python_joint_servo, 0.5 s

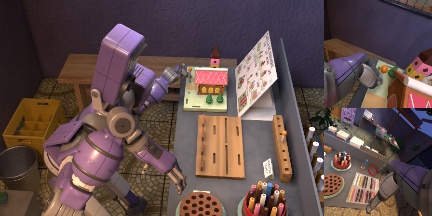R joints 148 62 -64 108 -86 110 -134, 417 -269 1284, 0 0 -100, 100 0 0, 96, tips 15 -12 123, 21 106 124, 4 106 125, -13 107 122. L joints 9 14 73 108 -3 -62 94, 136 727 867, 55 55 -64, 73 -68 4, 0, tips 16 -36 124, 16 -56 125, 7 -45 62, -10 -42 56. Torso joints 414. Base. Camera 715 -905 2171, -31 68 -66, 92 39 -3
right.servo_j([2.583, 1.088, -1.113, 1.887, -1.509, 1.926, -2.343])
right.gripper.move(0.096)
right.move_thumb(0.015, -0.012, 0.123)
right.move_index(0.021, 0.106, 0.124)
right.move_middle(0.004, 0.106, 0.125)
right.move_ring(-0.013, 0.107, 0.122)
left.servo_j([0.159, 0.238, 1.277, 1.886, -0.051, -1.079, 1.647])
left.gripper.move(0.000)
left.move_thumb(0.016, -0.036, 0.124)
left.move_index(0.016, -0.056, 0.125)
left.move_middle(0.007, -0.045, 0.062)
left.move_ring(-0.010, -0.042, 0.056)
torso.move(0.414)
base.move(0.000, 0.000, 0.000)

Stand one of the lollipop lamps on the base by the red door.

left.servo_j([0.161, 0.229, 1.271, 1.873, -0.075, -1.050, 1.650])
left.move_thumb(0.016, -0.045, 0.121)
left.move_index(0.018, -0.048, 0.122)
left.move_middle(0.007, -0.045, 0.063)
left.move_ring(-0.010, -0.043, 0.056)
